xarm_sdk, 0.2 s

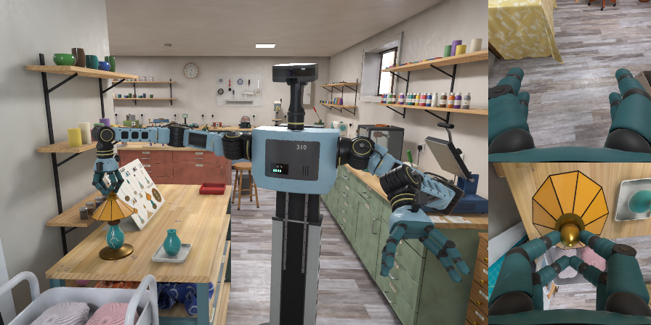R 289 -676 1069, 0 0 -100, -18 98 0, 20, tips 19 -17 130, 19 19 131, -19 5 127, -19 -6 127. L 599 346 1110, 81 14 -57, 17 -98 0, 112, tips 19 66 131, 19 -66 131, -19 -66 131, -19 66 131. Base. Camera 1242 193 1441, -93 -31 -21, -32 95 1
right.set_servo_cartesian([289.5, -675.5, 1068.7, 179.8, -0.2, -169.8])
right.set_gripper_position(148)
right.move_thumb(18.7, -17.1, 130.1)
right.move_index(18.6, 18.6, 130.9)
right.move_middle(-18.6, 5.4, 126.8)
right.move_ring(-18.6, -6.2, 127.0)
left.set_servo_cartesian([598.7, 346.1, 1109.6, -179.8, -55.0, 9.8])
left.set_gripper_position(850)
left.move_thumb(18.6, 66.0, 131.1)
left.move_index(18.6, -66.1, 131.0)
left.move_middle(-18.6, -66.1, 131.0)
left.move_ring(-18.6, 66.0, 131.1)
base.move(0.0, 0.0, 0.0)

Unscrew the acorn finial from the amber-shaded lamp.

right.set_servo_cartesian([289.8, -671.6, 1068.8, 180.0, 0.2, -156.5])
right.set_gripper_position(41)
right.move_thumb(19.2, -14.1, 129.1)
right.move_index(18.6, 13.1, 128.9)
right.move_middle(-18.6, 3.4, 125.3)
right.move_ring(-18.6, -3.7, 126.0)
left.set_servo_cartesian([599.0, 346.0, 1109.5, -179.8, -55.0, 9.8])
left.move_thumb(18.6, 66.1, 131.0)
left.move_index(18.6, -66.2, 131.0)
left.move_ring(-18.6, 66.2, 131.0)
